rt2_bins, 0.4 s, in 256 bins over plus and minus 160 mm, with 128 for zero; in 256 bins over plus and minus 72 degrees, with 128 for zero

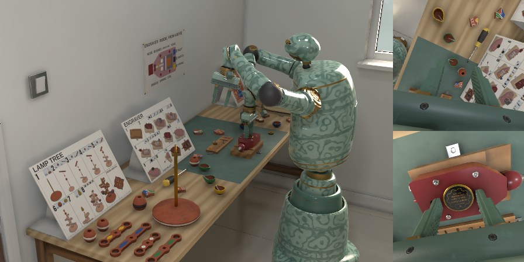R 365 -36 92, 1 0 -100, 27 96 0, 54. L 456 333 375, 20 18 -96, 98 -1 20, 43. Base. Camera 117 2371 1079, 20 -91 -38, -98 -21 1

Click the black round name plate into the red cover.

0 128 128 131 128 128 128 131 128 128 128 128 128 128 156 128 128 128
